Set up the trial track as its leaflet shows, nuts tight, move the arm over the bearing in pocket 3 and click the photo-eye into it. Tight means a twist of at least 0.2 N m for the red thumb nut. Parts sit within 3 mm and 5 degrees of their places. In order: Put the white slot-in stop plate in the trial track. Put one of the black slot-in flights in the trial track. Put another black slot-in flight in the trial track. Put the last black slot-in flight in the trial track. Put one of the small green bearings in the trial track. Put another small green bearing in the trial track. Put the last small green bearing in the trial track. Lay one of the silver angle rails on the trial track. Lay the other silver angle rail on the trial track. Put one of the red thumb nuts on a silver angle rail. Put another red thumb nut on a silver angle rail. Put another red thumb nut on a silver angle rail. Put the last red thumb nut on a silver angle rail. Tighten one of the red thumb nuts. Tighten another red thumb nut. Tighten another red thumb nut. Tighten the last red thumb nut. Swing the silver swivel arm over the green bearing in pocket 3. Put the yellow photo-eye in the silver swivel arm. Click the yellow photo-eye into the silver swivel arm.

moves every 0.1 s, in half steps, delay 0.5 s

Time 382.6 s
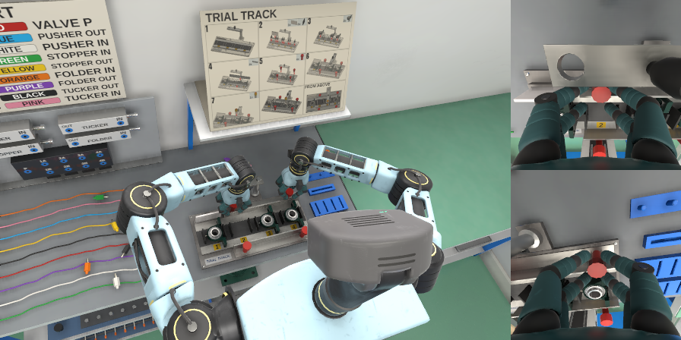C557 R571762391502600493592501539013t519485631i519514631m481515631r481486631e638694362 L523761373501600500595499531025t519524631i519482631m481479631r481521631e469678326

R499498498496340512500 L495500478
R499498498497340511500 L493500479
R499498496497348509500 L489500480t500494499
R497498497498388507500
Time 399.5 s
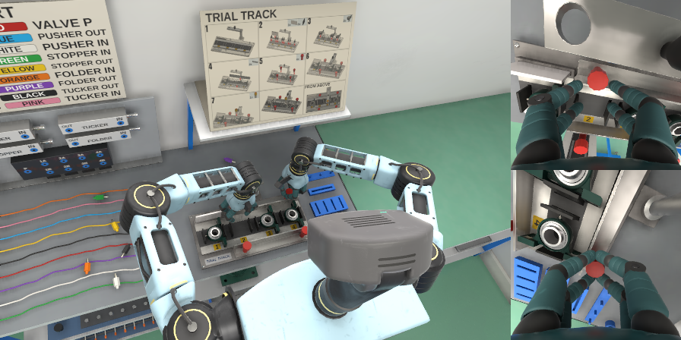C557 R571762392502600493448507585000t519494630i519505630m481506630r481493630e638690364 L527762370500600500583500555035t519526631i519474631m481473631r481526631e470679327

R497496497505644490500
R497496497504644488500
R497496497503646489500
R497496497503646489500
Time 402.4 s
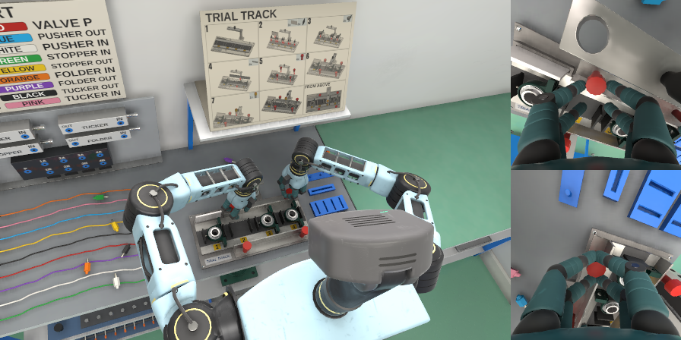C557 R571762392502600493560494421000t519495629i519505630m481505630r481495630e638698361 L528762372500600500572500570025t519521631i519480631m481480631r481519631e471679327

Lm500505500r500495500
Lm500505500r500495500
Lm500505500r500495500
Lm500505500r500496500
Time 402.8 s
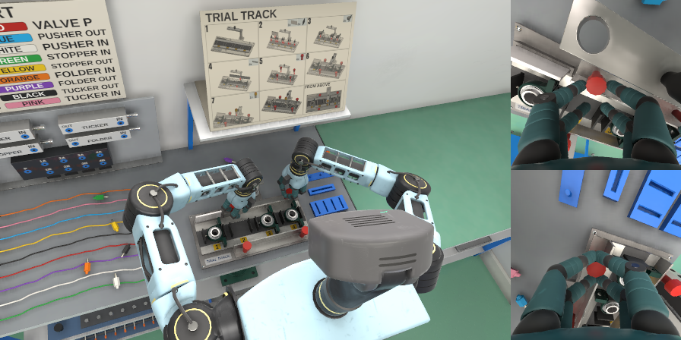C557 R571762392502600493560494421000t519495629i519505630m481505630r481495630e638698361 L527762372500600500572500570026t519522631i519480631m481487631r481513631e471679327

Lt500490497i500517494m500514493r500486493
Lt500479492i500532484m500528481r500472481
Lt500472486i500541473m500536469r500463468
Li500540474m500535471r500464470
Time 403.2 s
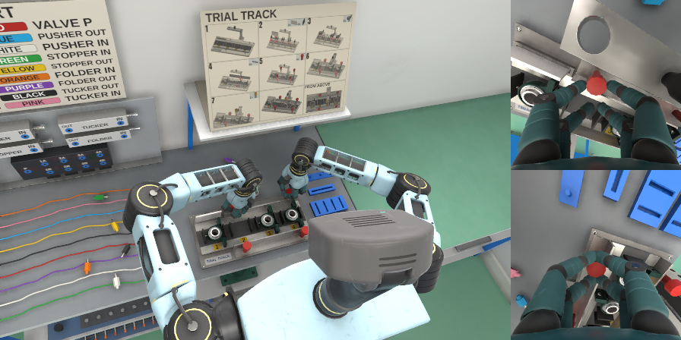C557 R571762392502600493560494421000t519495629i519505630m481505630r481495630e638698361 L527762372500600500572500570026t519522631i519480631m481492631r481508631e471679327

R497494497501522497500 L497498497500508500500i500540474m500535471r500464470
R497494497503562495500 L496496495500522500500
R497496497502602493500 L494496494502534499500
R497496497503626491500e496506499 L493498492502542499500
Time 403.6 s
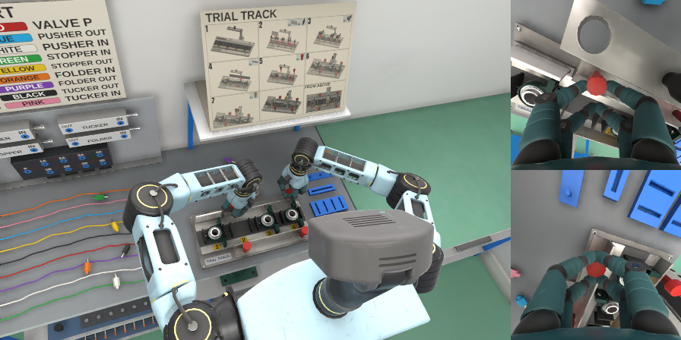C557 R571762392502600493560494421000t519495629i519505630m481505630r481495630e638698361 L527762372500600500572500570020t519519630i519483631m481495630r481505630e471679327

R497494497502614493500 L491498492502546499500
R497494497503576495500 L491498492500548500500
L491496492500548500500
L491496492500548500500
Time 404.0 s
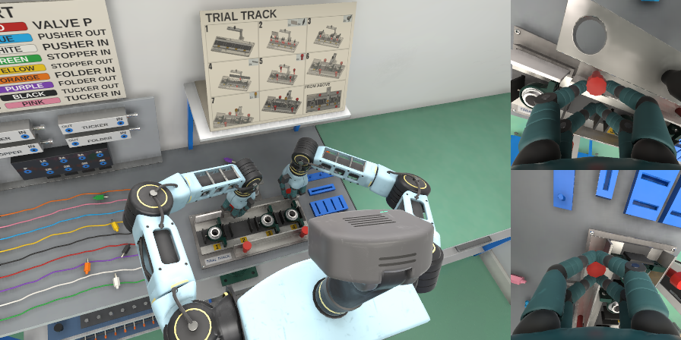C557 R571762392502600494538493408000t519495629i519505630m481505630r481495630e638699360 L527762372500600499578500563020t519519630i519483631m481495630r481505630e471679327

L492496494500540500500
hold
hold
hold
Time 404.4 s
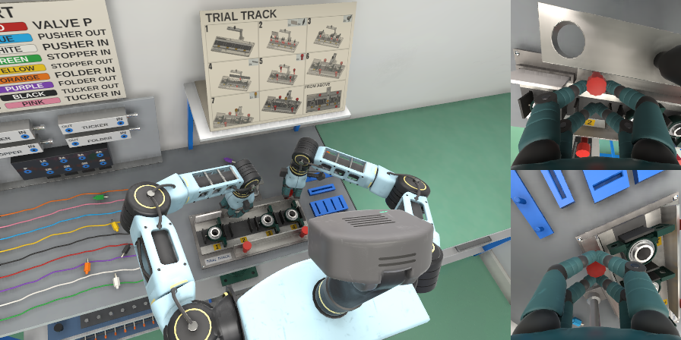C557 R571762392502600494489494401000t519495629i519505630m481505630r481495630e638699360 L526762371500600500591500541020t519519630i519483631m481495630r481505630e470679327

hold
hold
hold
hold
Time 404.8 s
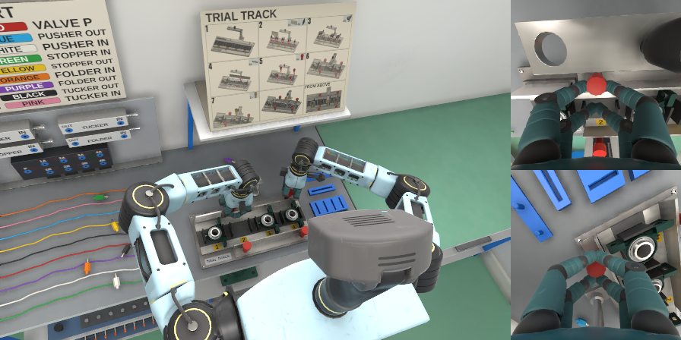C557 R571762392502600494487494401000t519495629i519505630m481505630r481495630e638699360 L525762371500600499597501525020t519519630i519483631m481495630r481505630e469679326

L499496496
hold
L499494496
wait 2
R497496497501542496500 L496494495502516499500
R497496497502586493500 L494496494502532499500
R497494497503620491500 L492496494502544499500
R497494497503628491500 L490494495502546499500
R497494497502596493500 L492494494502534499500
R497496497501556496500
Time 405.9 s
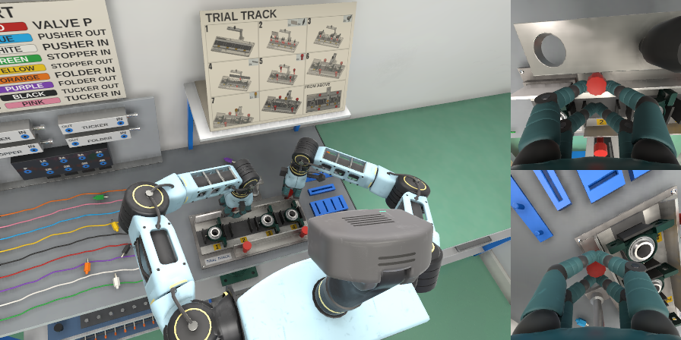C557 R571762392502600494477494403000t519495629i519505630m481505630r481495630e638699360 L525762370500600499598501521020t519519630i519483631m481495630r481505630e469679326

L498494494500508500500
hold
hold
hold
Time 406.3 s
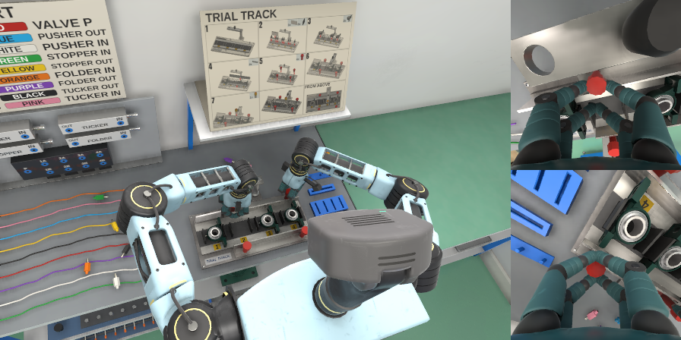C557 R571762391502600494427497431000t519495630i519504630m481505630r481495630e638702359 L524762370500600500600500500020t519519630i519483631m481495630r481505630e468678326

Lt500486495i500523490m500520488r500479488
Lt500501500i500501500m500501500r500501500
Lt500502500i500498500m500498500r500502500
L499496496t500504500i500496500m500496500r500504500
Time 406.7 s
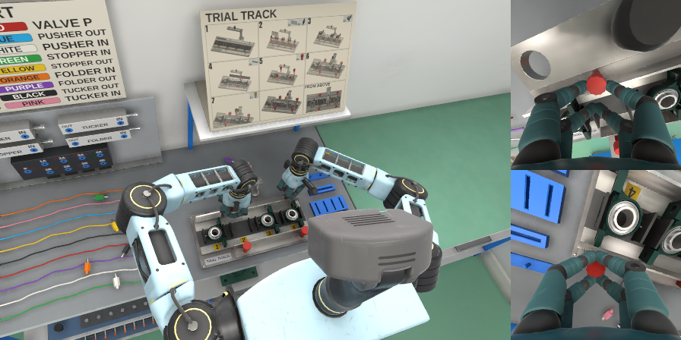C557 R571762391502600494421498439000t519495630i519504630m481505630r481496630e638702359 L524762370499600499600501497020t519519630i519483631m481495630r481505630e468678326

Lt500509500i500492499m500486500r500513500
Li500492499m500482500r500517500
Lt499503501i500496500r500515500
Lt499498501m500491500
R497496499499524498500
R497496499501564496500 Li500501500r500502500
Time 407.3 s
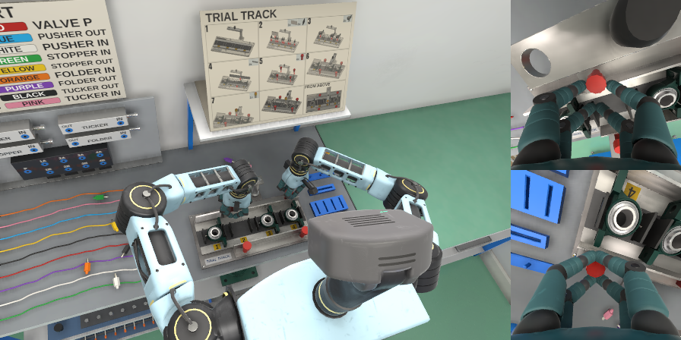C557 R571762391502600494421498439000t519495630i519504630m481505630r481495630e638702359 L524762370500600500600500497031t519524630i519477631m481489631r481511631e468678326

R497496497502604493500
R497496497503628491500
R497496497504614492500m500463470
R497496499503576495500i500466472
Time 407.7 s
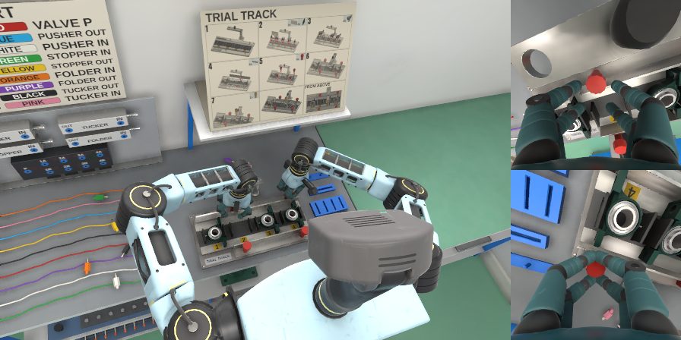C557 R571762391502600494421498439000t519495630i519504630m481505630r481495630e638702359 L524762370500600500600500497038t519527631i519473631m481475631r481525631e468678326

hold
R499496498
hold
hold
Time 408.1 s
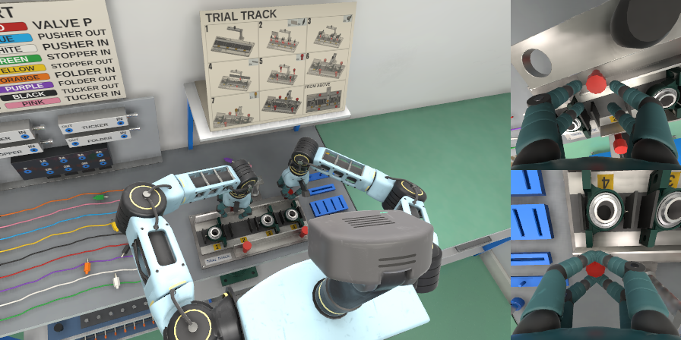C557 R571762391502600493401501488000t519494630i519503629m481506630r481496630e637704358 L524762370500600500600500497036t518526631i519474631m481474631r481526631e468678326

hold
hold
L501500497
hold
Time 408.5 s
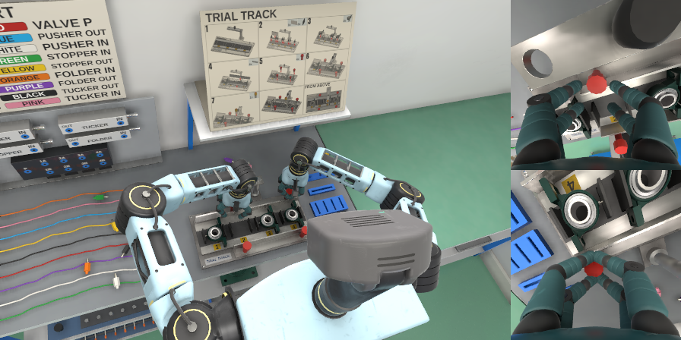C557 R571762392502600494401503512000t519494630i519503629m481506631r481497629e637705357 L524762370500600500600500497036t518526631i519474631m481474631r481526631e468678326

hold
L501500497
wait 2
R503496497500496500500t500524485i500470476m500465473r500531475
R503496497500486500500t500512493i500484489m500480487r500516489
R503496497499448503500t499497499i500504499m500500498r500496499
R503496497497408505500t499492502i500511502m500508501r500489502
R503496497496378508500t499492502m500508501
R503496497497362509500t499493502r500490502
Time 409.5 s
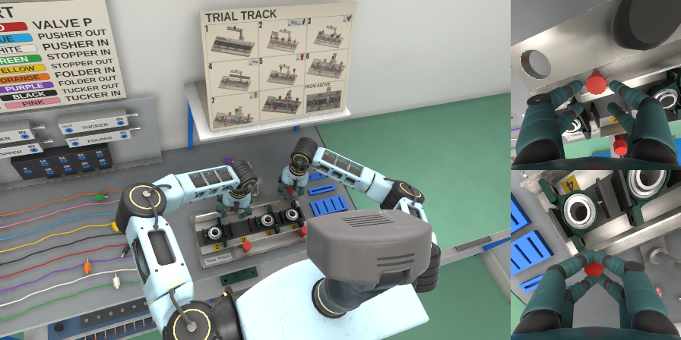C557 R571762392502600494401502512000t519494630i519503629m481506631r481497629e637705357 L524762370500600500600500497036t518526631i519474631m481474631r481526631e468678326

R501500497497358509500t499496501r500493501
R499500498497358509500t500499500r500497500
R499500498497358509500r500501500
R499498498497356509500
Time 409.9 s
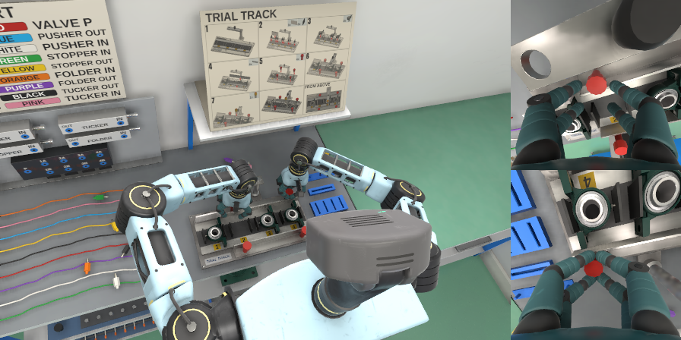C557 R571762391502600493404500473007t519488631i519511630m481511631r481490630e637703358 L524762370500600500600500497036t518526631i519474631m481474631r481526631e468678326

R499498498497356509500r500501500
R499498498497356509500
R499498496497358509500
R499498498497358509500
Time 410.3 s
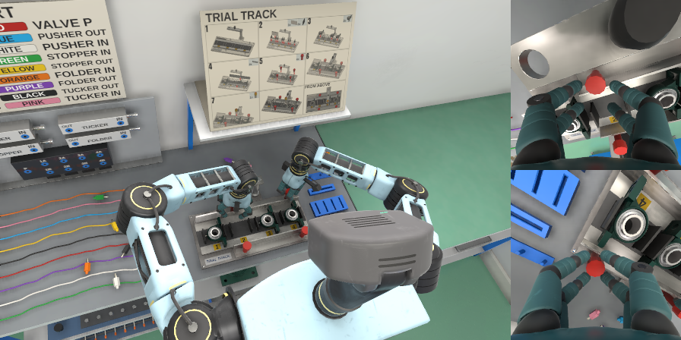C557 R571762391502600493451495413013t518485631i519514631m481515631r481484631e638701359 L524762370500600500600500497036t518526631i519474631m481474631r481526631e468678326

R499498498497356511500
R499498498497356511500
R499498496497356509500
R499498496497364509500
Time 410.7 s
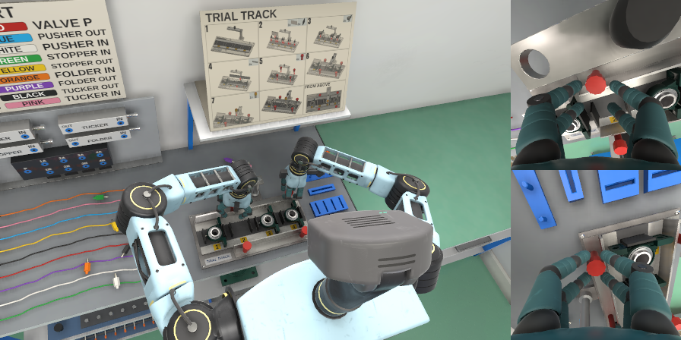C557 R571762391502600493529493405013t519485631i519514631m481515631r481485631e638698361 L524762370500600500600500497036t518526631i519474631m481474631r481526631e468678326

R499498498498402507500
R501498497499444504500
hold
hold
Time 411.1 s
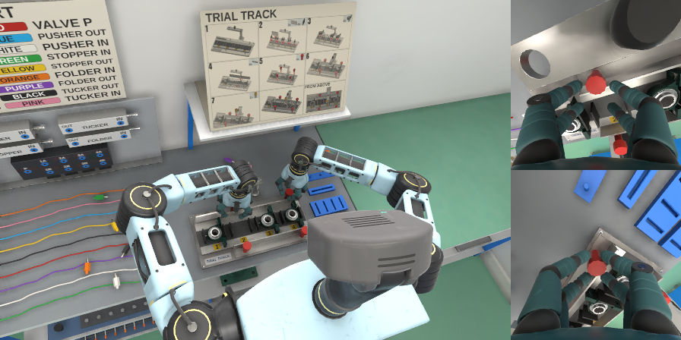C557 R571762391502600493589495454013t519485631i519514631m481515631r481485631e638696361 L524762370500600500600500497036t518526631i519474631m481474631r481526631e468678326

hold
hold
R499498498500502500500t500505500i500495500m500495500r500505500 L501498497500486500500
R499498498500504500500 L504498499500470500500
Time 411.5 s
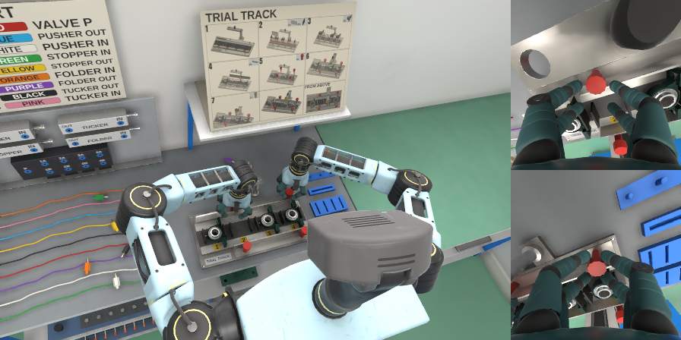C557 R571762391502600494600498496013t519485631i519514631m481515631r481485631e638695362 L524762370500600500600500497036t518526631i519474631m481474631r481526631e468678326

R499498498500508500500t500505500i500495500m500495500r500505500 L506498500502458499500
R499500498499514498500t500505500i500494500m500495500r500505500 L507500502502454499500
R499500498501532497500t500505500i500494500m500494500r500505500 L507500502500452500500
R499500496503552495500t500502499i500498499m500498499r500502499 L506500500500452500500
R499498496503574495500t500510494i500484491m500483491r500516491 L506498500500452500500
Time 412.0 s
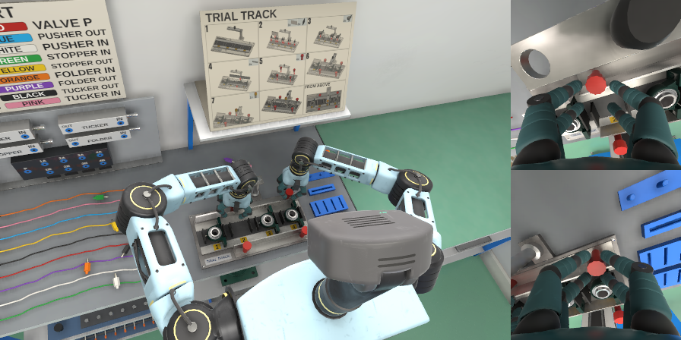C557 R571762391502600493600498496009t519488631i519512631m481513631r481487631e638695362 L524762370500600500600500500036t518526631i519474631m481474631r481526631e469678326

R499500496502592493500t500522487i500468478m500467478r500531479 L506498500500452500500
R499498496502604493500t500528482i500461469m500460469r500538470 L507498502500452500500e510498505
R497496497504602492500i500463470r500536471 L508498499500452500500
R499496496503576495500m500461469r500534472 L506498500502452499500
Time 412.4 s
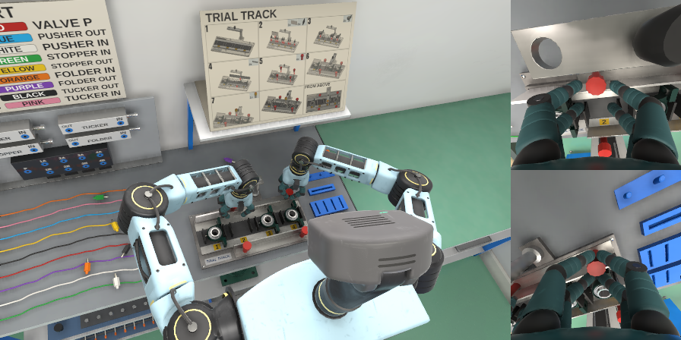C557 R571762392502600493598497481000t519492632i519508632m481509632r481492631e638696362 L525762371500600500596500529036t518526631i519474631m481474631r481526631e469679327

L506500500502456499500
Ri500465471 L504500499502468499500
L501500497500482500500
hold
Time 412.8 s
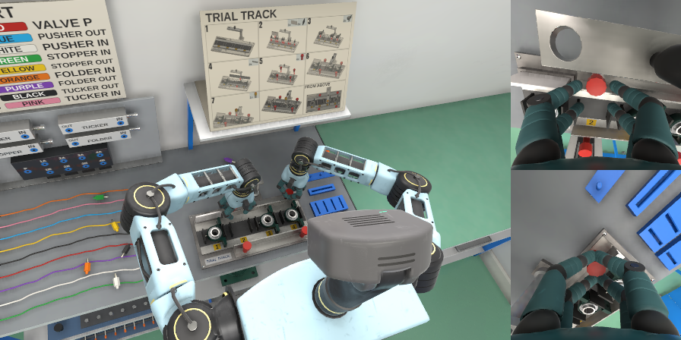C557 R571762392502600493575494434000t519494630i519503629m481507631r481498629e638697361 L527762371500600500585500553036t518526631i519474631m481474631r481526631e471679327

R497496497500502500500
L499498498
hold
Lt500495500i500505500m500504500r500495500
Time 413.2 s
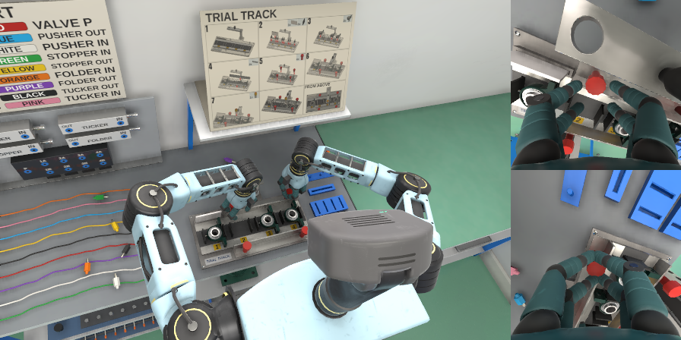C557 R571762392502600494562494422000t519494630i519503629m481507631r481498629e638698361 L528762372500600500573500569036t518526631i519474631m481474631r481526631e471679327

hold
Lt500495500m500504500r500495500
Lt500495500i500505500m500504500r500495500
Lt500495500m500504500r500495500
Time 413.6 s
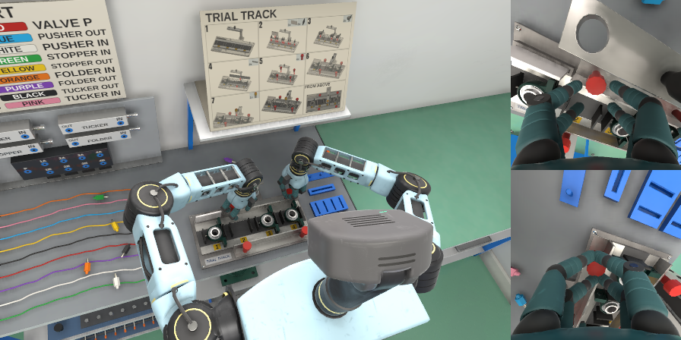C557 R571762392502600493561494421000t519494630i519503630m481507631r481498629e638698361 L528762372500600500572500570036t518526631i519474631m481474631r481526631e471679328

Lt500497500i500499500m500504500r500495500
Lt500501500i500499500m500504500r500495500
Lm500504500r500495500
Lm500504500r500495500
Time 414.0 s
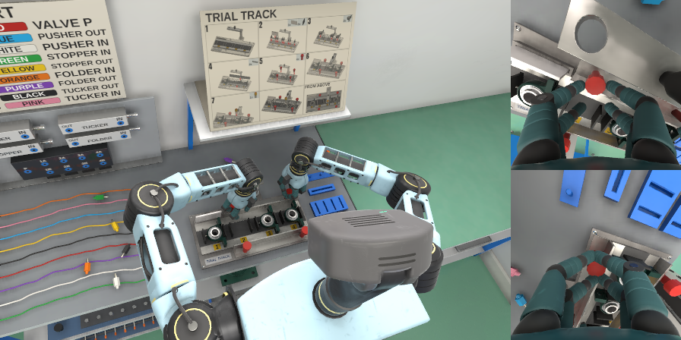C557 R571762392502600493561494421000t519494630i519503630m481507631r481498629e638698361 L528762372500600500572500570025t518520631i519479631m481479631r481520631e472679328

Lm500504500r500495500
Lm500504500r500495500
Lt500499500m500504500r500495500
Lm500504500r500495500
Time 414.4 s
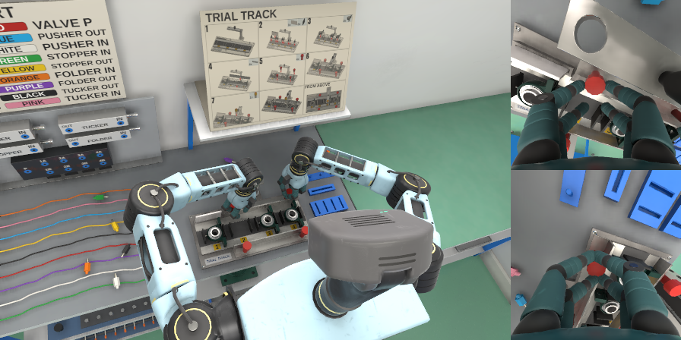C557 R571762392502600493561494421000t519494630i519503630m481507631r481498629e638698361 L528762372500600500572500570026t518520631i519478631m481484631r481514631e472679328

Lm500504500r500495500
Lm500504501r500497500
Lm500504501
Lm500505500
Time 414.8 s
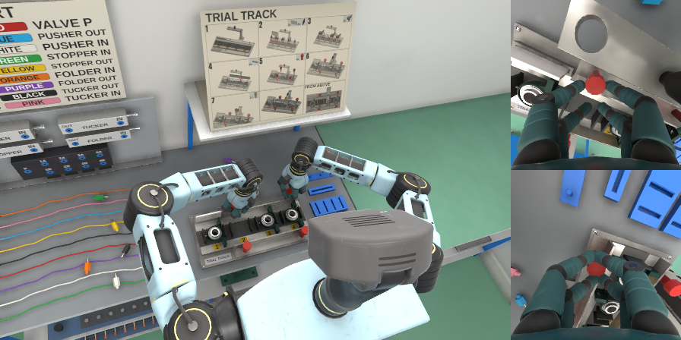C557 R571762392502600493561494421000t519494630i519503630m481507631r481498629e638698361 L528762372500600500572500570026t518520631i519478631m481488631r481509631e471679328

Lt500489496i500517495m500515492r500484492
Lt500478490i500532485m500529480r500470480
Lt500471484i500541474m500537468r500461467
R499498496501524497500 L496498495500508500500t500472485i500540475m500536470
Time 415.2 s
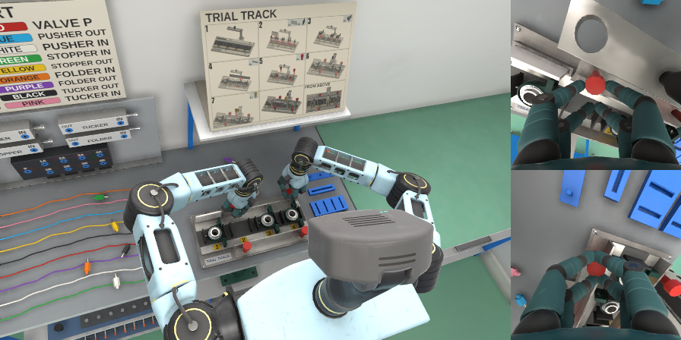C557 R571762392502600493561494421000t519494630i519503630m481507631r481498629e638698361 L528762372500600500572500570026t518520631i519478631m481492632r481506632e471679328

R499498496503566495500 L496498493500522500500
R499498496502606493500 L493498492502534499500i500540475
R499498496504628492500e497504499 L493498492502542499500
R499496496504616492500r500532473 L491498491502546499500
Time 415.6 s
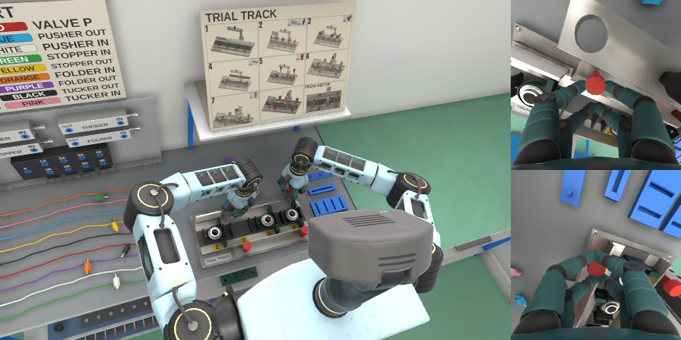C557 R571762392502600493561494421000t519494630i519503630m481507631r481498629e638698361 L528762372500600500572500569020t518517630i519481631m481495630r481504631e472679328

R497496499503576495500 L491498492500546500500
L491498492500546500500
Rm500459467 L491496492500546500500
R496496495500506500500r500529475 L491496492500540500500
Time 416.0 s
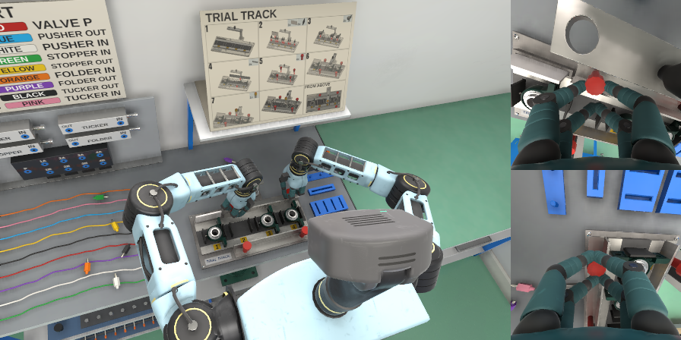C557 R571762391502600494512493401000t519493630i519502630m481508632r481499628e638699360 L527762371500600500583500555020t519517630i519481631m481495630r481504631e471679327

R496496495
hold
hold
hold
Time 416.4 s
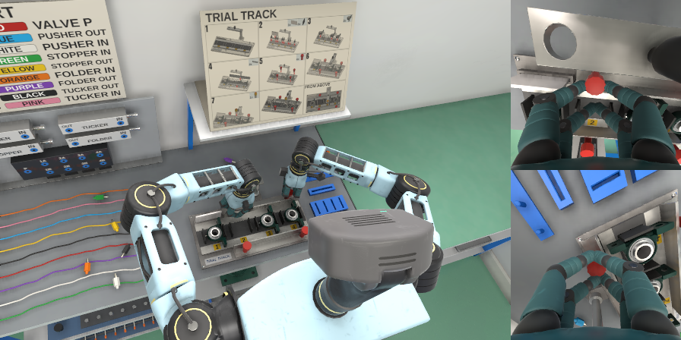C557 R571762392502600493488494401000t519493630i519502630m481509632r481502627e638699360 L526762371500600500595500532020t519517630i519481631m481495630r481504631e470679327

hold
Rt500524484i500468474m500461470r500525479
Rt500512493i500483488m500476485r500511492
Rt499497499i500504498m500497496r500491502
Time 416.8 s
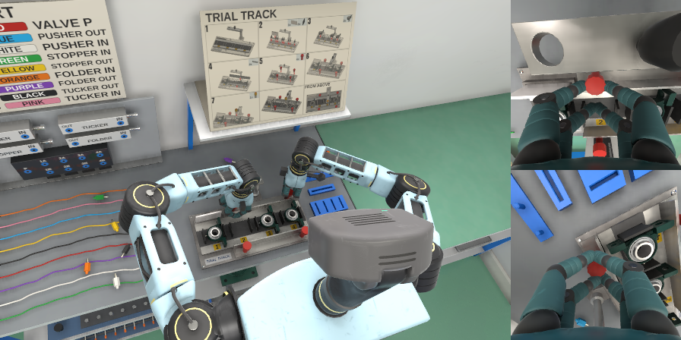C557 R571762392502600493487494401000t519494630i519503630m481509632r481502627e638699360 L526762371500600500597501525020t519517630i519481631m481495630r481504631e469678327

Rt499492501i500512501m500506499r500484504
hold
Rt500494501i500510502r500486504
Ri500507501
Rt500499500i500503501r500497501
Ri500500501 L496498495502508499500
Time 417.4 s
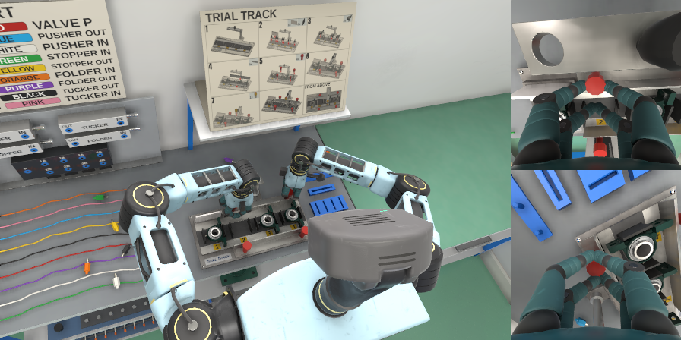C557 R571762391502600493487494401001t519490630i519507629m481511631r481497627e638699360 L526762371500600500597500525020t519517630i519481631m481495630r481504631e469678327

Rt500501500i500499500 L494498496502524499500
Rr500501500 L492498494500538500500
L490498495500546500500
L490496495500540500500
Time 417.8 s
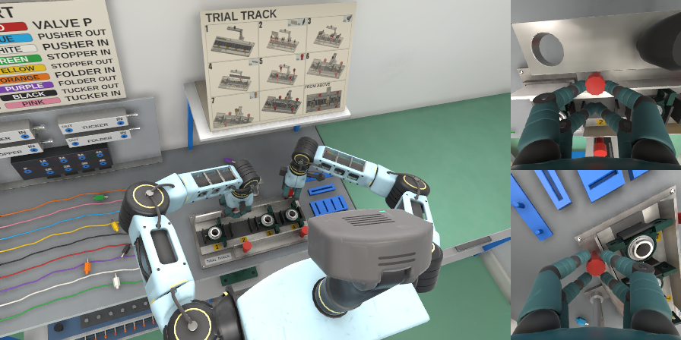C557 R571762392502600493487494401016t519484631i519517631m481515631r481484631e638699360 L526762371500600500597500524020t519517630i519481631m481495630r481504631e469678327

hold
hold
hold
L497498497500502500500
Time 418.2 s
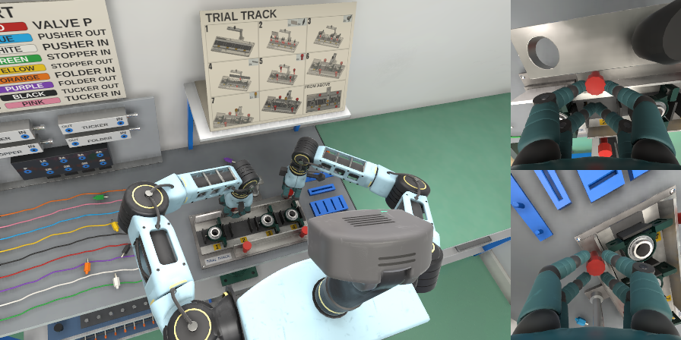C557 R571762391502600493487494401015t519485631i519516631m481515631r481485631e638699360 L525762370500600500599500512020t519517630i519481631m481495630r481504631e469678326

hold
hold
hold
Lt500479491i500532483m500529480r500469478
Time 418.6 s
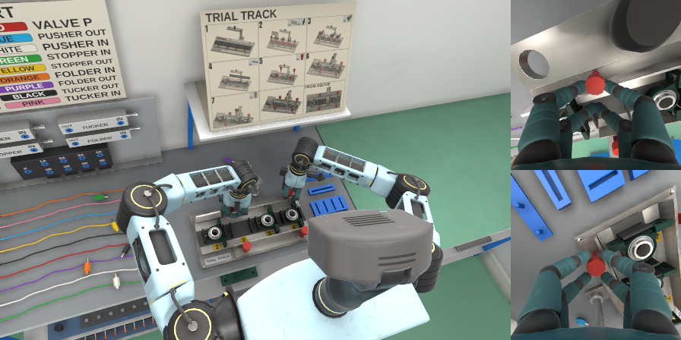C557 R571762392502600493487494401014t519485631i519515631m481515631r481485631e638699360 L524762370500600500600500497020t519517630i519481631m481495630r481504631e468678326

Lt500493498i500512496m500511495r500488494
Lt500501500i500499500m500499500r500501500
L499498496t500503500i500497500m500497500r500503500
L499498496t500504500i500495500m500496500r500505500
Lt500511500i500489500m500483500r500519500
Li500492500r500519500
Lt500503500i500498500m500487500
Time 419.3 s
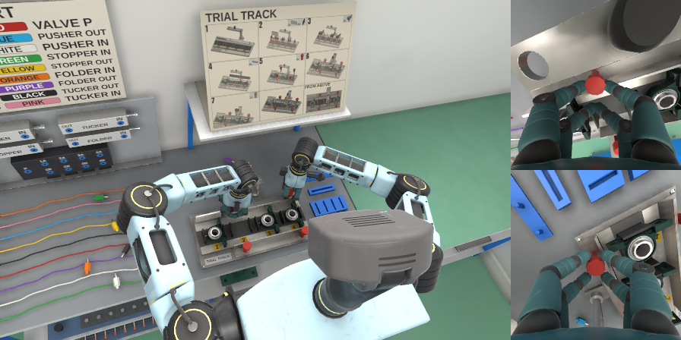C557 R571762391502600493487494401014t519485631i519515631m481515631r481485631e638699360 L524762370500600500600500497021t519518631i519481631m481493631r481504631e469678326

Lt500497500i500502500
Li500503500
Lt500498500
hold
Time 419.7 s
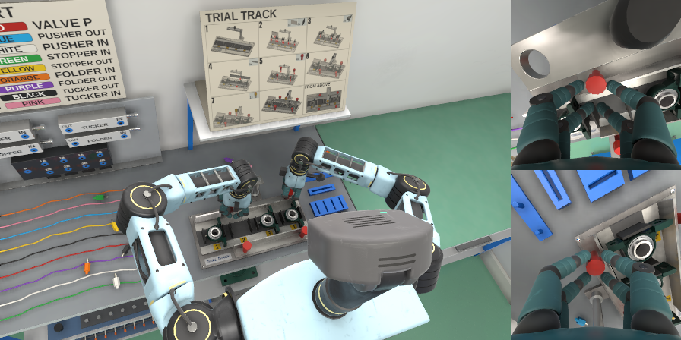C557 R571762391502600493487494401014t519485631i519515631m481515631r481485631e638699360 L524762370500600500600500497037t519527631i519473631m481484631r481516632e468678326

hold
L501498497500486500500
L504498499500470500500
L506498500502458499500
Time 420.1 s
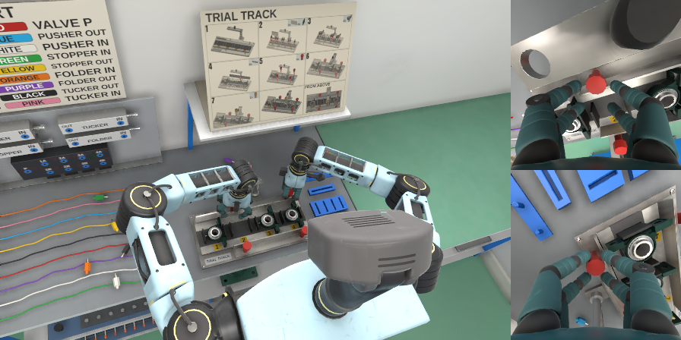C557 R571762391502600493487494401014t519485631i519515631m481515631r481485631e638699360 L524762370500600500600500497036t519526631i519474631m481474631r481526631e468678326

L507500502502454499500
L507500502500452500500
L506500500500452500500
L506498500500452500500
L506498500500452500500
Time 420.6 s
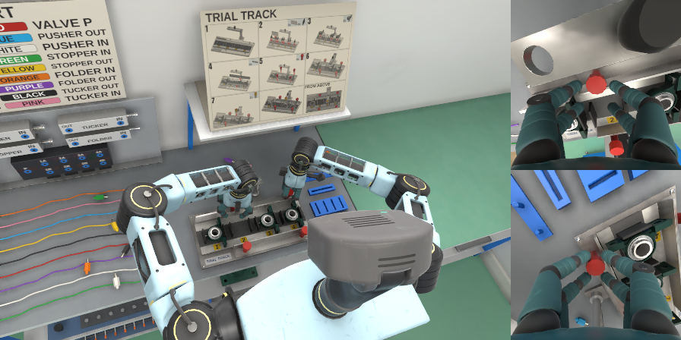C557 R571762391502600493487494401014t519485631i519515631m481515631r481485631e638699360 L524762370500600500600500509036t519526631i519474631m481474631r481526631e469678326

L507498502500452500500
L509500501500452500500
L509500501502452499500
L506500500502454499500
